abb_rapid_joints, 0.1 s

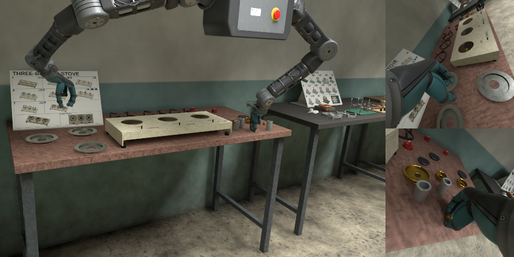R joints -26 59 -41 107 -24 -56 116, 237 -386 15, 0 0 -100, 81 -58 0, 14, tips 15 32 124, 24 61 125, 6 61 125, -10 41 66. L joints 44 70 -72 60 133 -60 -100, 464 537 178, -1 0 -100, -42 91 0, 27, tips 15 -26 125, 24 -68 125, 6 -68 125, -10 -40 66. Torso joints 588. Base. Camera -932 943 490, 76 -59 -27, -60 -80 6
T_ROB_R: MoveAbsJ [-26.0,59.2,-41.3,106.9,-23.6,-55.6,115.9], vmax, fine, tool0;
T_ROB_R: g_MoveTo 14.3;
T_ROB_R: Set_thumb [15.1,32.0,124.0];
T_ROB_R: Set_index [23.6,61.4,125.1];
T_ROB_R: Set_middle [6.2,61.3,125.0];
T_ROB_R: Set_ring [-9.8,40.6,66.4];
T_ROB_L: MoveAbsJ [43.6,69.8,-71.6,59.9,132.9,-59.7,-99.7], vmax, fine, tool0;
T_ROB_L: g_MoveTo 27.1;
T_ROB_L: Set_thumb [14.8,-25.6,124.6];
T_ROB_L: Set_index [23.5,-67.7,125.2];
T_ROB_L: Set_middle [6.2,-67.7,125.0];
T_ROB_L: Set_ring [-9.9,-40.3,66.1];
Set_torso [587.7];
Set_base [0.0,0.0,0.0];

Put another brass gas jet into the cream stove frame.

T_ROB_R: g_MoveTo 8.3;
T_ROB_R: Set_thumb [15.2,35.0,124.0];
T_ROB_R: Set_index [23.6,57.5,125.1];
T_ROB_R: Set_middle [6.2,57.3,125.0];
T_ROB_R: Set_ring [-9.8,40.6,66.5];
T_ROB_L: Set_thumb [14.7,-25.7,124.6];
T_ROB_L: Set_index [23.5,-67.6,125.3];
T_ROB_L: Set_middle [6.2,-67.8,125.0];
T_ROB_L: Set_ring [-9.9,-40.1,65.8];
